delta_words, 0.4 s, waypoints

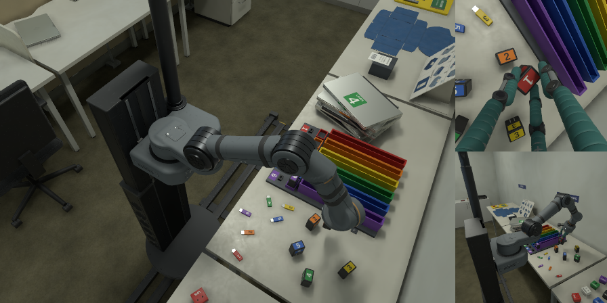R 372 1043 519, 19 88 43, 35 -47 81, 35. Base. Camera 1192, 0 79 61, 100 0 0

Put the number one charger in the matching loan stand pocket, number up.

R right 25 up 29 away 143 cw 3 close 35 B500500500
